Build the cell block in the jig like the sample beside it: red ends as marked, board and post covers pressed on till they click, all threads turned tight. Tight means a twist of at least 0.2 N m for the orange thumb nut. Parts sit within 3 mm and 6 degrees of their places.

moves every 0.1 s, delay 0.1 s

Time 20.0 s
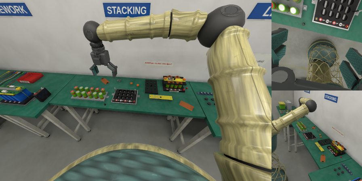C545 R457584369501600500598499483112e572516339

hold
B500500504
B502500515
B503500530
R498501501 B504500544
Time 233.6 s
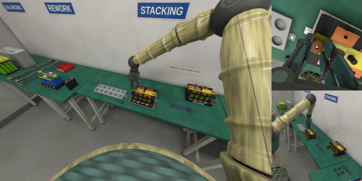C545 R501635397499600499597500477024e574506333

R500500501500552499500e467481489
R500500500500552499500
R500500500500551499500e465484488
R499501500500551499500
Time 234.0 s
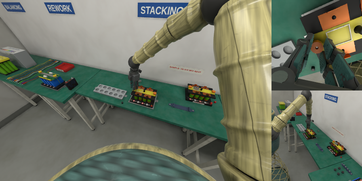C545 R501634397499600499543500410024e561498328

R499501500500551499500e462488488
R499501500500551499500
R500501500500551499500e463492488
R500501499499548499510
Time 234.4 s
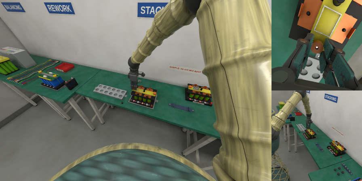C545 R501634398499600500467500406024e545493323

R500501499499530499500
R499501499500510499500
hold
R500499500500496500500
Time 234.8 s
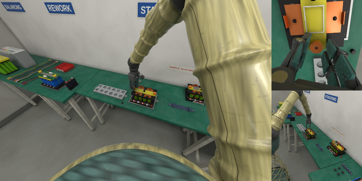C545 R501635397500600500435500424034e535491320

R500499500500477500500
R500500500500458500500e533505511
R501500500500449501500
R501500501500447501500
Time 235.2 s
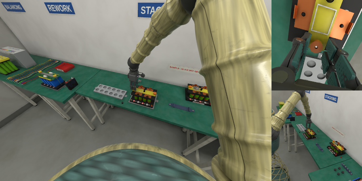C545 R501635397500600500473500404034e542492322

R500500500500448500500e536512513
R499499500500448500500
R501500500500448500500e536516512
R501500500500448500500
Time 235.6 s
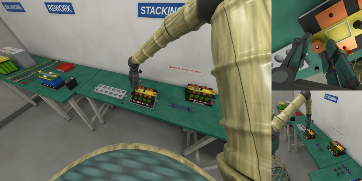C545 R501635397500600499542500409034e558497327

R500500500500448500500e533519511
R499500500500448500500
R500500500500448501500e530521510
R500500500500448501500
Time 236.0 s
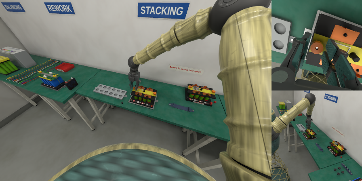C545 R501635397500600500597500477034e572505332

R500500500500448500500e525522508
R499500500500448500500
R500500500500447500500e522522507
R500500500500447500500
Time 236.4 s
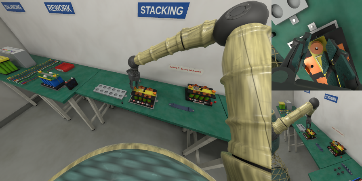C545 R501634398499600500584501554034e583515336

R500500499500448500500e518521506
R499500499500448500500
R500500500500448500500e515520505
R500500500500448500500
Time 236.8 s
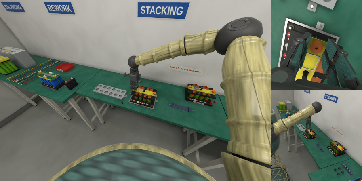C545 R501634397500600499529501596034e591524338

R500501500500447501500e513519504
R500500500500447500500e512519504
R500500500500448500500
R499500500500448500500e509516503
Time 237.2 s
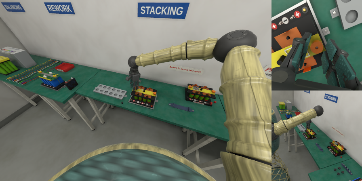C545 R501635397500600499443500582034e596532340

R500500499500447500500
R500500500500447501500e508515502
R500500500500447501500e508516502
R500500500500448500500e507515502
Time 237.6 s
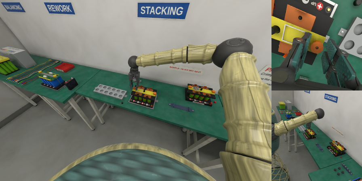C545 R501635397500600499403500526034e600539341

R500500500501449500500
R499500500500452500483e506512501
R499500499500469500500
R500501500500489500500
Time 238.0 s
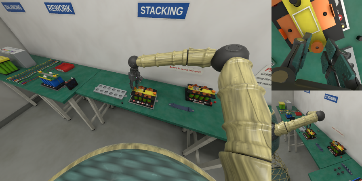C545 R501635397500600499416499446024e603545342

hold
hold
R500500500500522500500e499495499
R500500500500545500500
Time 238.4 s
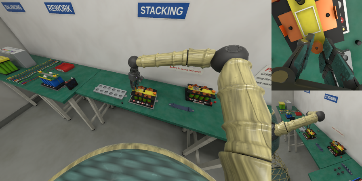C545 R501635397499600499416499446022e603546342

R500500500500553500500e495487498
R500500500500553500500
R500500500500552500500e492487499
R500500500500552499500
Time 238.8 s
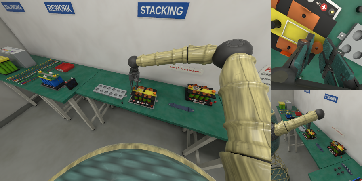C545 R501635397499600500401499512022e601540341

R500500500500553500500e492486498
R500500500500553500500
R500500500500552500500e490485498
R500500500499552499500
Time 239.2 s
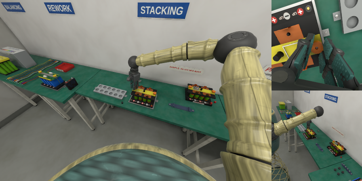C545 R501635397499600500447500585022e597533340

R500500500499552500500e488483497
R500500500500552500500e488483496
R500500500500552499500e486482496
R500500500500552499500
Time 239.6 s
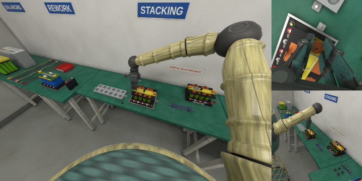C545 R501635397499600500524500597022e593526339

R500500500500552500500e483480495
R500500500500553500500e483482495
R500500500499553500500
R499500500499552500500e478479494
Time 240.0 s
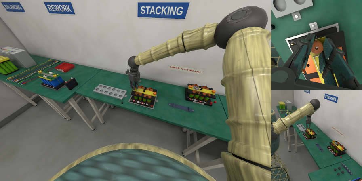C545 R501635397499600500586501550022e586517336

R499500500500552499500e477480493
R499500500500552499500
R499500500500553500500
R499500500500552499500e471480491
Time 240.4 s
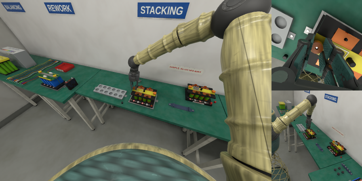C545 R501635397499600500599501483022e576508333

R499500500500552499500
R499500500500552500500
R499500500500552500500e467484490
R499501500500552499500
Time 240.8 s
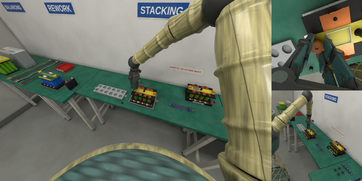C545 R501635397499600500548500412022e563499329

R499501500500552499500e464487489
R499501500499552499500
R499501500499552500500
R499501500500548499512e464493488
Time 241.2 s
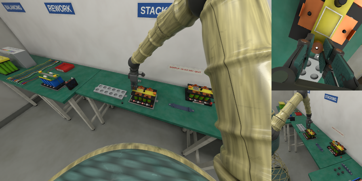C545 R501635398499600499470499404022e548494324

R499501500500530499500
hold
hold
R500499499500496500500
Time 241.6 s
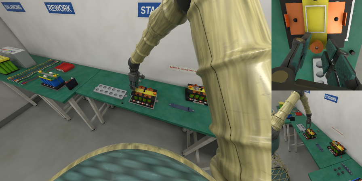C545 R501635398499600499438499422034e538492321

R499499499500477500500
R500500500500458500500e529506509
R502500501501449500500
R501500500500447500500e538511513
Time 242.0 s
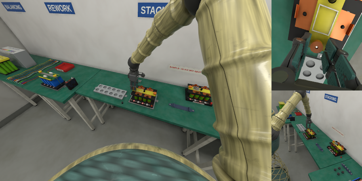C545 R501635397500600499467499406034e545493323

R499499499500448500500
R500500500500448500500e536515512
R500501500500448500500
R500500500500448501500e534519511
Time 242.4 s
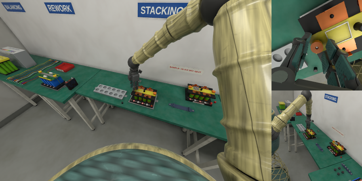C545 R501635397500600500554500416034e560498328

R500500500500448501500
R500500500500448500500e530521511
R500500500500448500500
R500500500500448500500e526522509
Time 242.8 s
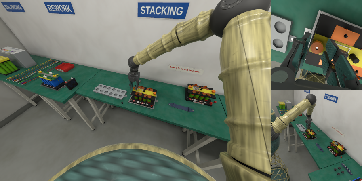C545 R501635397499600500596500471034e574507333

R500500500500447500500
R500500500500447500500e522522507
R499500500500448500500
R500500500500448500500e518521506
